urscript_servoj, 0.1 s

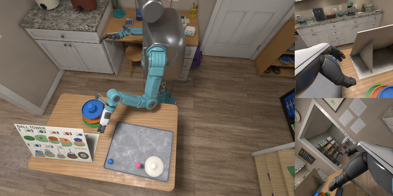R joints -12 27 -1 127 71 -22 46, 428 -157 236, 34 94 0, 94 -34 3, 96, tips 15 -12 123, 21 106 124, 4 106 125. L joints 11 21 28 125 -6 -99 72, 417 522 193, 53 0 -85, 0 -100 0, 71, tips 16 -3 124, 21 -89 125, 4 -90 125. Torso joints 388. Base. Camera 100 835 1075, 1 -48 -88, -100 4 -4
servoj([-0.2052, 0.4675, -0.0258, 2.2222, 1.2397, -0.3847, 0.8101]) # right
rq_move(0) # right
set_thumb([0.015, -0.012, 0.123]) # right
set_index([0.021, 0.106, 0.124]) # right
set_middle([0.004, 0.106, 0.125]) # right
servoj([0.1993, 0.3679, 0.4803, 2.1779, -0.1109, -1.7214, 1.2617]) # left
rq_move(66) # left
set_thumb([0.016, -0.003, 0.124]) # left
set_index([0.021, -0.089, 0.125]) # left
set_middle([0.004, -0.090, 0.125]) # left
set_torso([0.388])
set_base([0.000, 0.000, 0.0000])

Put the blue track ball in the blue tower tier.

servoj([-0.2046, 0.4652, -0.0243, 2.2242, 1.2347, -0.3878, 0.8146]) # right
servoj([0.1255, 0.3900, 0.6151, 2.1531, -0.0692, -1.6444, 1.2759]) # left
rq_move(68) # left
set_thumb([0.016, -0.004, 0.124]) # left
set_index([0.022, -0.089, 0.125]) # left
set_middle([0.004, -0.089, 0.125]) # left
set_base([0.000, 0.000, -0.0001])
